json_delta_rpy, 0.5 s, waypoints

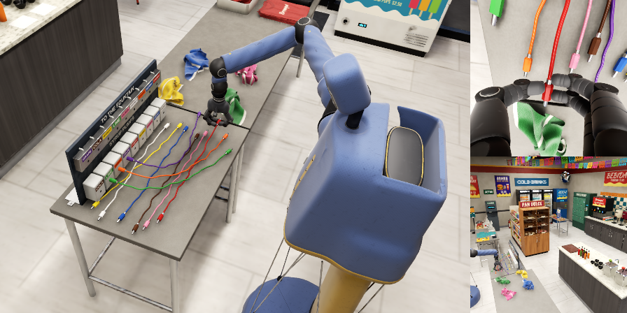R 648 -551 66, 1 -9 -100, 100 5 1, 8, tips 0 -17 157, 15 13 159, -15 14 160. Base. Camera 150 1082 1547, 16 -69 -71, -95 -30 8

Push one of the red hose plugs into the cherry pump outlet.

{"arm": {"position": {"x": 59.9, "y": -119.9, "z": 127.8}, "rotation": {"roll": -10.1, "pitch": -0.1, "yaw": 17.7}, "grip": 0.00, "thumb": {"thumb_x": 0.0, "thumb_y": 22.1, "thumb_z": -15.1}, "index": {"index_x": 0.0, "index_y": -18.6, "index_z": -11.4}, "middle": {"middle_x": 0.0, "middle_y": -20.8, "middle_z": -12.8}}}
